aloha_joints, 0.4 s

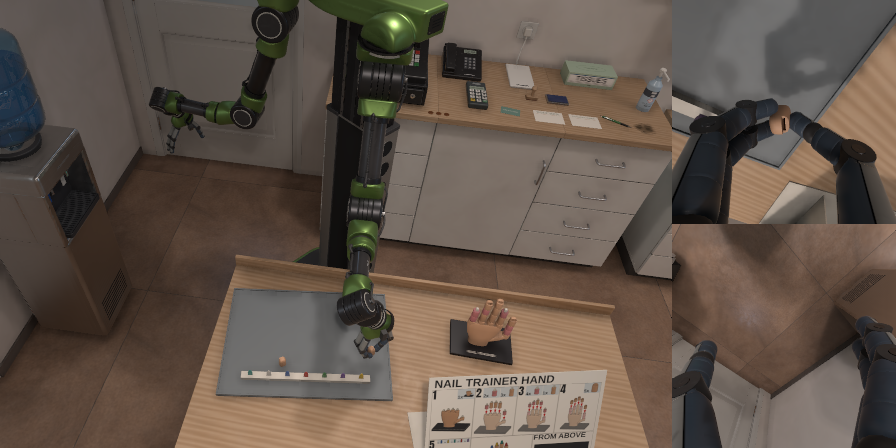R joints 59 12 79 -36 -111 -66, 248 -611 864, 0 0 -100, 100 0 0, 126, tips 0 -75 146, 12 74 147, -12 74 147. L joints 41 20 78 -38 -113 -72, 404 581 923, 1 1 -100, -93 36 -1, 9, tips 0 12 144, 12 -14 146, -12 -13 146. Torso joints 735. Base. Camera 1063 1015 2182, -52 -48 -71, -72 69 6
[0.712, 0.351, 1.357, -0.663, -1.973, -1.253, 0.07, 0.000, 0.012, 0.144, 0.012, -0.014, 0.146, -0.012, -0.013, 0.146, 1.024, 0.206, 1.385, -0.626, -1.929, -1.148, 1.00, 0.000, -0.075, 0.146, 0.012, 0.074, 0.147, -0.012, 0.074, 0.147, 0.735, 0.000, 0.000, 0.000]

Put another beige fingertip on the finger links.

[0.745, 0.409, 1.282, -0.536, -1.987, -0.923, 0.00, 0.000, -0.001, 0.137, 0.012, -0.002, 0.141, -0.012, -0.001, 0.141, 1.024, 0.206, 1.385, -0.626, -1.929, -1.148, 1.00, 0.000, -0.075, 0.146, 0.012, 0.074, 0.147, -0.012, 0.074, 0.147, 0.735, 0.000, 0.000, 0.000]
